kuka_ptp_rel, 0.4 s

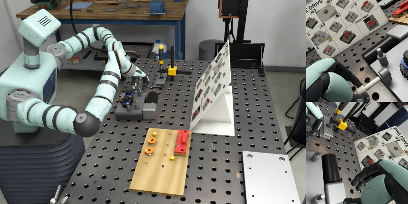R joints 93 50 -45 104 104 -103 69, 556 -54 164, 0 0 -100, 83 56 0, 25, tips 12 21 104, 18 58 105, 4 58 106. L joints 88 78 -64 126 87 -71 95, 519 148 76, -3 -26 -97, -99 12 0, 6, tips 13 -25 104, 13 -49 105, 6 -38 53. Torso joints 150. Camera 640 -1134 814, -2 83 -55, 100 -1 -5

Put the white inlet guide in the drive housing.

R: GRIP(24.2)
L: PTP_REL {A1 1.97, A2 -0.90, A3 -2.22, A4 0.08, A5 -0.76, A6 0.79, A7 1.90}
L: GRIP(0.0)
